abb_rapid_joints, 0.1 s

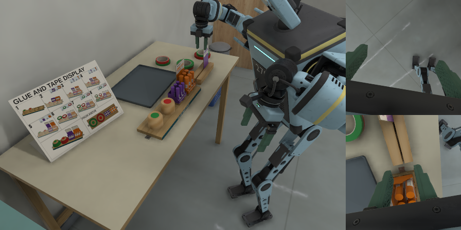R joints 145 100 -103 138 104 -112 -5, 252 -423 221, -5 -3 -100, -72 69 2, 34. L joints 125 73 -78 125 99 -102 -134, 395 341 286, 20 1 -98, -12 -99 -3, 110. Torso joints 458. Base. Camera 779 807 833, -21 -74 -64, -96 29 -3
T_ROB_R: MoveAbsJ [145.2,99.8,-102.9,138.2,103.7,-112.1,-4.6], vmax, fine, tool0;
T_ROB_R: g_MoveTo 34.5;
T_ROB_L: MoveAbsJ [125.0,72.9,-78.4,124.9,99.1,-101.6,-134.1], vmax, fine, tool0;
T_ROB_L: g_MoveTo 109.7;
Set_torso [458.3];
Set_base [0.0,0.0,0.0];

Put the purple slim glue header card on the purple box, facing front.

T_ROB_R: MoveAbsJ [135.2,109.8,-91.5,137.5,101.1,-114.2,-16.7], vmax, fine, tool0;
T_ROB_L: MoveAbsJ [125.2,72.9,-78.2,124.8,99.2,-101.9,-134.0], vmax, fine, tool0;
Set_torso [456.9];
Set_base [-0.1,0.0,0.0];
